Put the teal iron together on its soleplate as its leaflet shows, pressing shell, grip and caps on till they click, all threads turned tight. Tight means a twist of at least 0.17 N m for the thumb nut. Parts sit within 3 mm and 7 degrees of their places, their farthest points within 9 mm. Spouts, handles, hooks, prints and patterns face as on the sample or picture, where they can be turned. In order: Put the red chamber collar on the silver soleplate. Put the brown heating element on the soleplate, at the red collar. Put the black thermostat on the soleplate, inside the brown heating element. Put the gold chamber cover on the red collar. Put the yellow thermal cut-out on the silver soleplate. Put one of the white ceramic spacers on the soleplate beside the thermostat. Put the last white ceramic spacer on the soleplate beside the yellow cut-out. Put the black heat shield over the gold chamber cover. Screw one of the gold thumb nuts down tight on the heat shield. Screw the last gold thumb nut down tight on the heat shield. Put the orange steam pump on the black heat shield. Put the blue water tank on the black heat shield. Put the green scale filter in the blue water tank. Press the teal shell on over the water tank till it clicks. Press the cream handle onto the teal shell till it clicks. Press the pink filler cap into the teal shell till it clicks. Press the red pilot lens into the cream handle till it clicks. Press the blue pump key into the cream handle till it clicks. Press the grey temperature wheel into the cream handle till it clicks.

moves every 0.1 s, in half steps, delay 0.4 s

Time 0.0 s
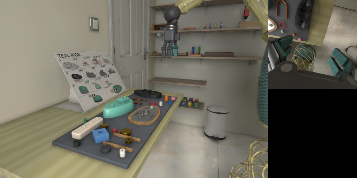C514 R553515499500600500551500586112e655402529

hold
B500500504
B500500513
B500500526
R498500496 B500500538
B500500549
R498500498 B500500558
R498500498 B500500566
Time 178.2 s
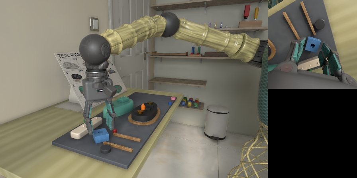C514 R472559373500600501409500459053e540474468

hold
R502500500500500500484
hold
R500500500
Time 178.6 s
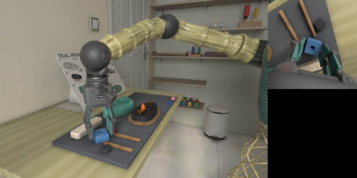C514 R472563373500600500409500459053e540476468

hold
hold
hold
hold
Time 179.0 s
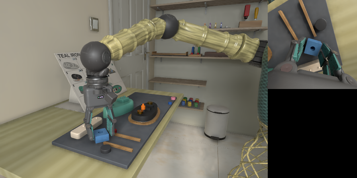C514 R472564373500600500409500459053e540476468

hold
R502486502500502500494
R505472507500504500500
R520460522500512500500e507472531
R536454540500520500500e513458554
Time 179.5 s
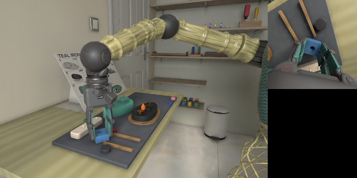C514 R472564373500600500409500459042e540477468

R548456559500528500500e521448574
R559462572500536498500e526446583
R565470577500540498500e530448587
R567474579500540498500e534450586
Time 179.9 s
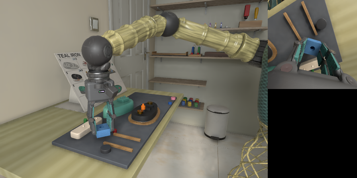C514 R474558375500600500407500463042e541473471

R567474579502538496500e538454582
R567474579502538496500e540456580
R565474579500540498500e544458581
R565478579500540498500e548460579
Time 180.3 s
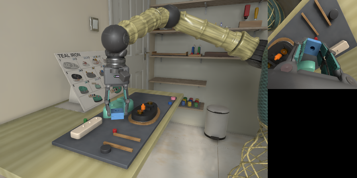C514 R487550390499600500401499488042e546461489

R565494579502538498500e545470573
R559512570502536498500e540480564
R539532548500526498500e520498540
R520544524500512498500e500512516
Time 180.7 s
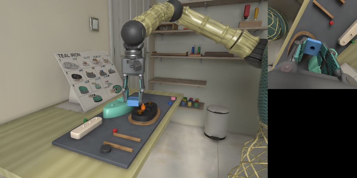C514 R501545407499600499401499517042e556450508

R505536507502504498500e492512501
R502522502e494508497
R500508500
hold
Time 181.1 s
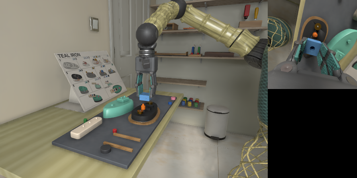C514 R513547421499600499409499541042e564446521

hold
R500500498501500494500
R498500498503500486500
R496504500505500486500
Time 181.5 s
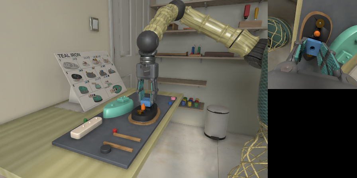C514 R514552422500600500409500542042e562448521

R498508500
R500508498
R494502497500500500500
R492502495
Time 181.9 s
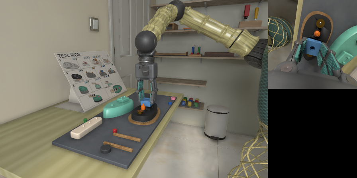C514 R514552422505600501410504542042e561449520

R494502497
R494504497
R496506498497500506500
R498508500497500510500
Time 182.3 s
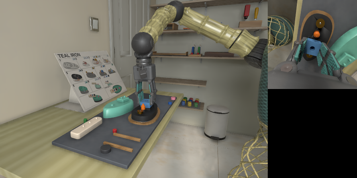C514 R513554422508600503410506543042e560450518

R500508500495500512500
R504508500495500512500
R502508500497500508500
R502506500
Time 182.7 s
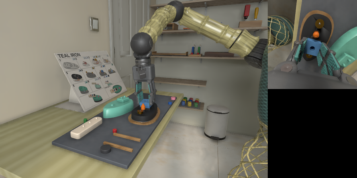C514 R513554422509600503410506543042e560450518

hold
hold
R500502500500500500510
R500502500500500500504
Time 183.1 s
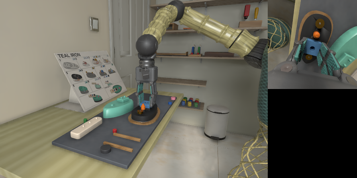C514 R513556422500600500410500543042e561449520

hold
hold
R500498498
hold
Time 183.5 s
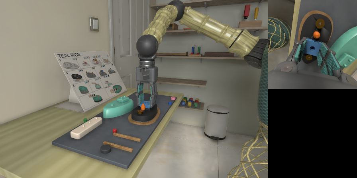C514 R513556422500600500409500542044e561449520

hold
hold
R500488500e502500504
R498476498500502500481e504496504
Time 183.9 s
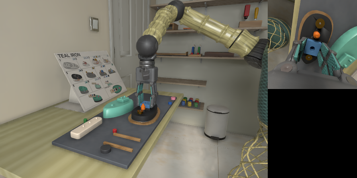C514 R513556422500600500409500543046e561449520

R481466492500514500500e503488492
R459462486500528500500e498484476
R440474478500542500500e488490459
R426490473500554500500e479498446
R418502472500558500500e474504437
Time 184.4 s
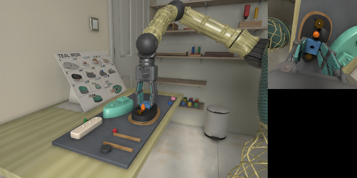C514 R513554422500600500410500543041e562449521

R418506472502558502500e474508435
R420508472502558502500
R419508470500558502500
R417508470500558502500e474518433
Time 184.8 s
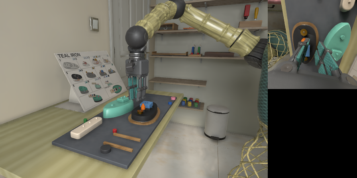C514 R501548418501600500427501568027e559447512

R418510472500558502500e472526435
R418510472500556502500
R421510470500556502500
R421510470500556502500
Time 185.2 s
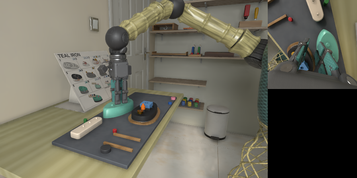C514 R483550412501600500464500593027e554449498

R424514472500554502500e477544431
R438522480500544502500e479546446
R455528486500532502500e484538458
R475522491500518502500e490524475
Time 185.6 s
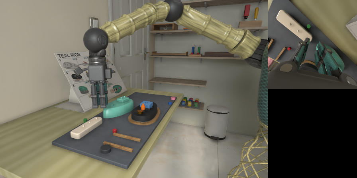C514 R465552406501600500507500600027e548455482

R492516495500508502500e497512492
R500508500
hold
hold
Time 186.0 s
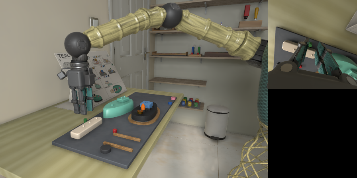C514 R451556401501600500539500592027e543465469

hold
R500506500
R500514502
R500522502
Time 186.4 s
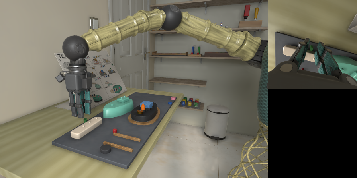C514 R450558401500600500543500590027e543466468

R500522502
R500518500
R500512498
hold
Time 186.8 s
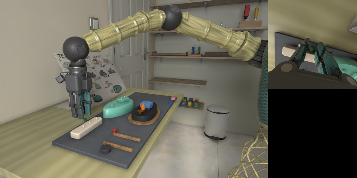C514 R450559400500600500543500590027e543467468

hold
R502498500502500500482
hold
hold
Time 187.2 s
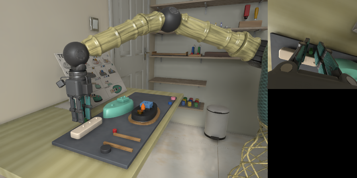C514 R450564401500600500543500590027e542469467

R500500500
hold
R500500500500500500496
hold
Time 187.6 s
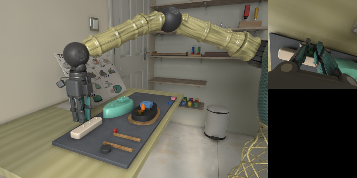C514 R450564401500600500543499590023e542468467

hold
R500488500
R502474500
R510452503500504502500
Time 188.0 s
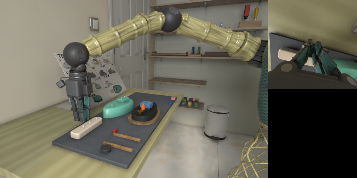C514 R450564401500600501543499590013e542469467

R521436508500512500500e516456524
R544434518500526500500
R567448529500538500500
R585464535498546498500
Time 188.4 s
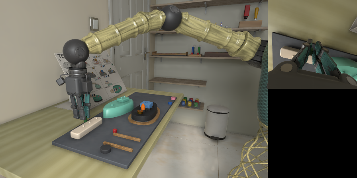C514 R450560401500600501543499590013e543467467

R591478537498550498500e547420551
R593488537500552498500e548426543
R593490537500554498500e551428535
R595488538500554498500e556428528
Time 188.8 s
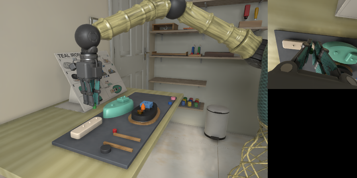C514 R459549404499600500558500581013e549452475

R595488538500552498500e558430522
R593490539500552498500e561432516
R593492537500552498500e561434510
R591496535500552498500e562440506
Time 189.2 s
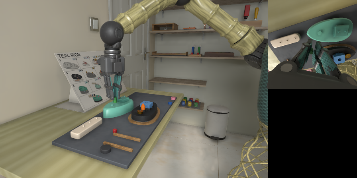C514 R479545412499600500585501553013e560435484

R585504533500548498500e557448498
R562520526500536498500e535468491
R535530515500522498500e511488489
R514528505e497502492
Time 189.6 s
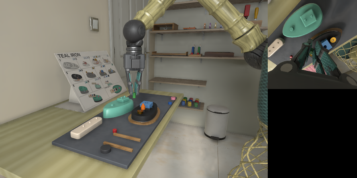C514 R503543421499600500599501511013e574419489

R504518500e492504495
Re494502497
hold
hold
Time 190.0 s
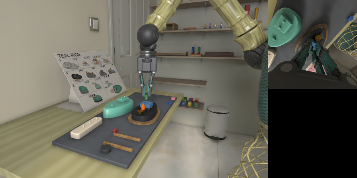C514 R514548426500600500599500488013e582411487

hold
R500502500
R500504498
R500508498
R500510500
R500510500
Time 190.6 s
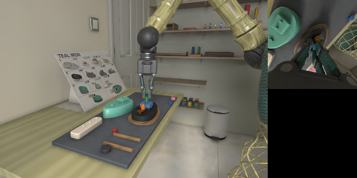C514 R514549426500600500599500488013e581412487

R500510500
R500510500
R500510500
R500510500
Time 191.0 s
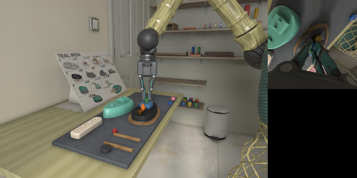C514 R514551426500600500599500488013e580413486

R500508500
hold
R500500500
hold
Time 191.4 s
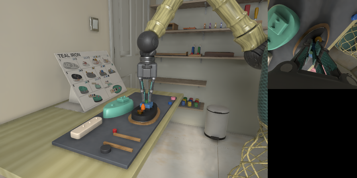C514 R514553426500600500599500488013e579413485

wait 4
R500500500502500500510
R500500500502500500505
hold
hold
hold
